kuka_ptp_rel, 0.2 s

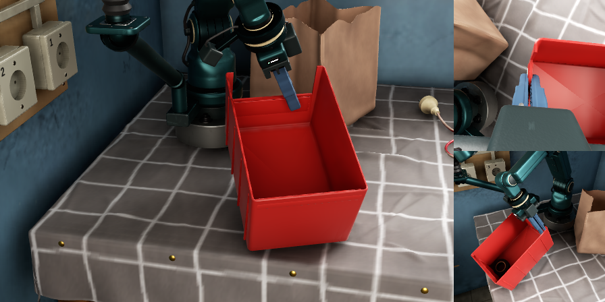R joints 59 24 86 26 89 -81, 175 -164 865, 22 47 -86, 35 -86 -38, 3. Camera 305 -1090 1241, -22 87 -45, 97 24 -2

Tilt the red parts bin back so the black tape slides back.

PTP_REL {A1 -1.50, A2 -7.25, A3 15.96, A4 0.69, A5 -14.61, A6 -4.99}
GRIP(0.0)
